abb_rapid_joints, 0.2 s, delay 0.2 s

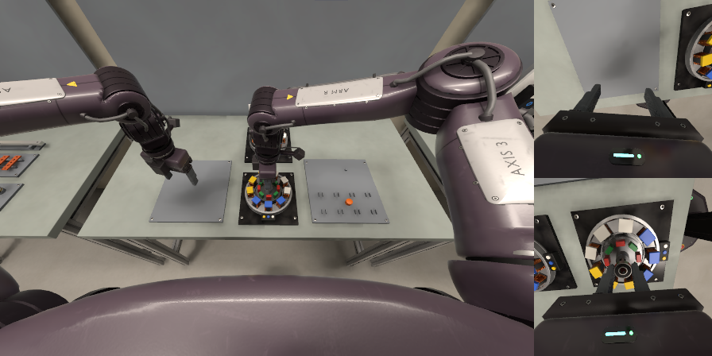R joints 103 10 -112 90 -70 13 81, 467 -1 97, -1 0 -100, -100 1 1, 30. L joints 122 54 -126 112 -74 12 -50, 447 269 143, 1 0 -100, -25 -97 0, 80. Torso joints 779. Base. Head 0 55. Camera 128 2 610, 56 0 -83, 0 -100 0
T_ROB_R: MoveAbsJ [103.1,9.6,-112.1,90.5,-70.1,12.8,81.4], vmax, fine, tool0;
T_ROB_R: g_MoveTo 30.2;
T_ROB_L: MoveAbsJ [121.5,54.2,-126.5,112.4,-73.6,12.2,-50.1], vmax, fine, tool0;
T_ROB_L: g_MoveTo 79.6;
Set_torso [779.0];
Set_base [0.0,0.0,0.0];
Set_head [0.0,55.4];

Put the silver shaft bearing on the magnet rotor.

T_ROB_R: MoveAbsJ [103.1,10.2,-112.2,90.8,-70.0,12.6,81.1], vmax, fine, tool0;
T_ROB_R: g_MoveTo 0.0;
T_ROB_L: MoveAbsJ [121.4,53.8,-126.3,112.5,-73.5,12.3,-49.6], vmax, fine, tool0;
Set_head [0.1,55.4];
